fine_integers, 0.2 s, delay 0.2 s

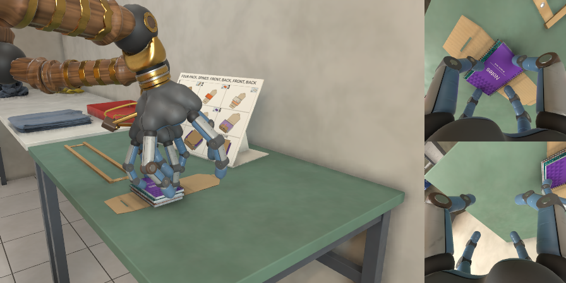R 680 -138 940, 33 5 -94, 58 78 25, 120, tips 0 -70 178, 70 0 179, 0 70 179, -69 0 179. L 586 61 842, 0 0 -100, -58 81 0, 106, tips 0 63 179, 45 0 175, 0 -63 179, -45 0 175. Base. Camera 705 -793 1184, 2 96 -27, 100 -3 -1
67955,-13839,94038,9346,26773,2305,12040,0,-7012,17849,6951,2,17876,18,6988,17871,-6949,2,17873,58572,6088,84224,9565,-29918,-6,10627,0,6283,17856,4546,-30,17531,-12,-6304,17873,-4499,15,17520,0,0,0

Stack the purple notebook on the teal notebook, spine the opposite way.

67937,-13837,94052,9342,26770,2289,12066,0,-7029,17850,6988,2,17878,19,7077,17867,-6984,2,17876,58584,6091,84312,9573,-29936,5,12023,0,6947,17863,6889,-31,17891,-11,-6947,17877,-6955,15,17880,4,3,4
